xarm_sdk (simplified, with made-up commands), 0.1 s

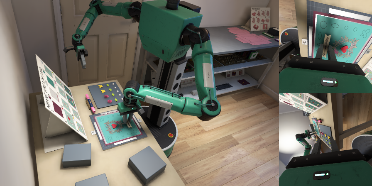R 487 -282 944, 29 85 -44, -15 -41 -90, 31. L 542 222 884, 0 0 -100, 95 -32 0, 17. Base. Camera 1092 727 1666, -61 -50 -62, -71 69 14
right.set_servo_cartesian([486.9, -281.7, 944.2, -115.9, 0.5, -18.8])
right.set_gripper_position(241)
left.set_servo_cartesian([541.8, 222.0, 884.5, 179.9, 0.1, 71.5])
left.set_gripper_position(133)
base.move(0.0, 0.0, 0.0)

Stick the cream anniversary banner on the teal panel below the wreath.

right.set_servo_cartesian([486.7, -281.6, 944.3, -116.0, 0.4, -18.9])
left.set_servo_cartesian([541.8, 221.5, 875.7, 179.8, 0.1, 71.7])
left.set_gripper_position(103)
base.move(0.0, -0.1, 0.0)
